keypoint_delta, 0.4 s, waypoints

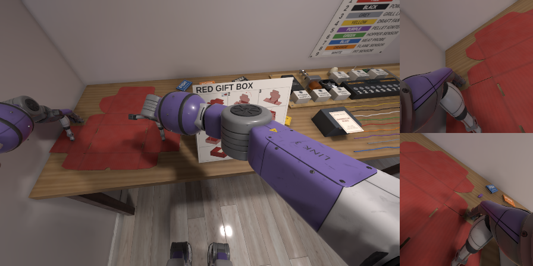R -157 535 407, 0 99 -13, -1 13 99, 96, tips 15 -12 123, 21 106 124, 4 107 125, -13 107 122. L -563 535 405, 3 99 -13, 24 -13 -96, 96, tips 15 12 123, 21 -106 124, 4 -106 125, -13 -107 122. Base. Head 1 54. Camera 557, 0 81 58, 100 0 0

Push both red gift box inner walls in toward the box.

R498499479502501501499501501t500500500i500500500m500500500r500500500 L505500477501500499500500498m500500500 B500500500
